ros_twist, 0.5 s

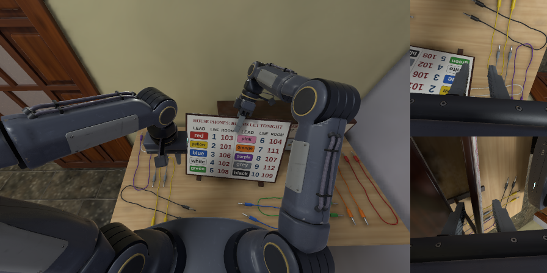R 506 -131 249, -42 30 -85, -88 9 47, 42. L 312 104 310, 0 0 -100, 0 100 0, 29. Base. Head 0 52. Camera 48 0 774, 61 0 -79, 0 -100 0

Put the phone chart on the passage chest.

right_twist: {linear: {x: 0.000, y: 0.000, z: 0.001}, angular: {x: 0.00, y: 0.01, z: 0.00}}
right_gripper: {position: 0.000}
left_twist: {linear: {x: 0.000, y: 0.000, z: 0.000}, angular: {x: 0.00, y: 0.00, z: 0.00}}
left_gripper: {position: 0.029}
cmd_vel: {linear: {x: 0.000, y: 0.000}, angular: {z: 0.000}}
head: {pan: 0.00, tilt: 0.00}
